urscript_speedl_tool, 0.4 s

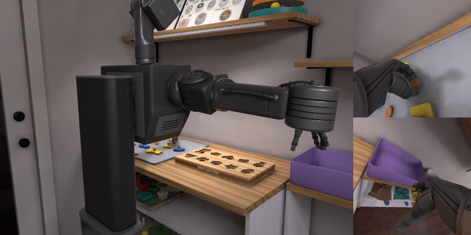R 427 262 883, 0 100 0, 97 0 24, 81, tips 13 -10 103, 18 89 104, 3 90 105, -11 90 102, -24 88 86. L -18 450 1673, 0 100 1, -26 1 -96, 19, tips 12 -24 104, 20 -56 105, 5 -55 105, -8 -33 50, -18 -33 45. Base. Camera 480, 0 18 98, 100 1 0

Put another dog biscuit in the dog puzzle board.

speedl(in_tool([0.000, 0.000, 0.000, 0.00, 0.00, 0.00]), a=5) # right
rq_move(0) # right
set_thumb([0.000, 0.000, 0.000]) # right
set_index([0.000, 0.000, 0.000]) # right
set_middle([0.000, 0.000, 0.000]) # right
set_ring([0.000, 0.000, 0.000]) # right
set_little([0.000, 0.000, 0.000]) # right
speedl(in_tool([0.159, 0.133, -0.068, 0.01, 0.00, 0.13]), a=5) # left
rq_move(240) # left
set_thumb([0.001, -0.005, -0.001]) # left
set_index([0.000, 0.003, 0.000]) # left
set_middle([0.000, 0.003, 0.000]) # left
set_ring([0.000, -0.002, -0.005]) # left
set_little([-0.001, -0.003, -0.004]) # left
set_base([0.000, 0.000, 0.000])
